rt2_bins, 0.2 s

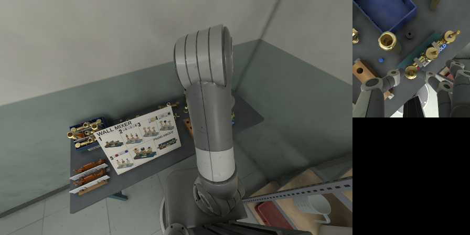R 471 -174 112, 24 -18 -95, -44 -90 5, 29, tips 0 -28 175, 30 94 176, 0 24 178, -30 95 176. Camera 13 147 819, 59 -8 -80, -13 -99 0

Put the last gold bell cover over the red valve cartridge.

0 128 128 124 128 128 128 230 128 128 128 128 128 128 128 128 128 128 128 128
